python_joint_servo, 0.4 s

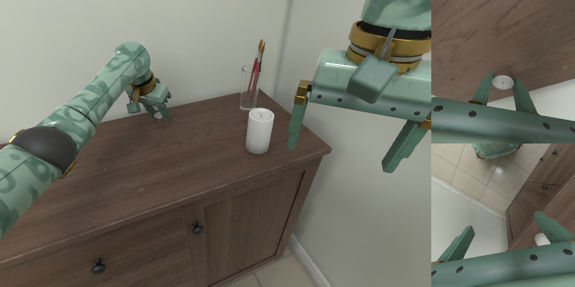R joints 129 17 -93 93 -103 114 -142, 474 -35 260, 0 0 -100, 0 100 0, 110. L joints 76 32 -30 49 75 -102 30, 708 422 62, 33 0 -94, 1 100 1, 37. Torso joints 231. Camera 193 31 473, 71 28 -65, 37 -93 0
right.servo_j([2.244, 0.303, -1.626, 1.621, -1.798, 1.997, -2.483])
right.gripper.move(0.110)
left.servo_j([1.329, 0.559, -0.529, 0.864, 1.303, -1.788, 0.530])
left.gripper.move(0.037)
torso.move(0.231)

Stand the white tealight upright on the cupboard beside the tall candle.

left.servo_j([1.224, 0.528, -0.554, 1.161, 1.347, -1.935, 0.837])
left.gripper.move(0.032)
